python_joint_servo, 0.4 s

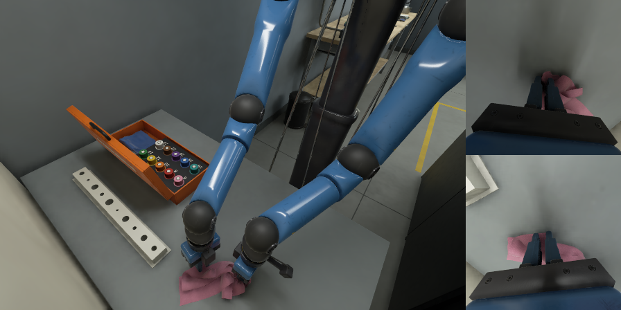R joints -17 36 40 1 -71 -62, 613 -49 14, 8 4 -100, -98 20 -7, 13. L joints -17 21 64 2 -80 -71, 556 64 14, 8 -6 -100, 100 4 8, 12. Torso joints 807. Base. Camera 774 164 701, -58 -44 -69, -63 77 4
right.servo_j([-0.298, 0.625, 0.701, 0.012, -1.241, -1.074])
right.gripper.move(0.013)
left.servo_j([-0.294, 0.372, 1.123, 0.032, -1.403, -1.241])
left.gripper.move(0.012)
torso.move(0.807)
base.move(0.000, 0.000, 0.000)

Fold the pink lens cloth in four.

right.servo_j([-0.295, 0.630, 0.680, 0.013, -1.225, -1.076])
right.gripper.move(0.009)
left.servo_j([-0.292, 0.381, 1.095, 0.036, -1.391, -1.243])
left.gripper.move(0.009)
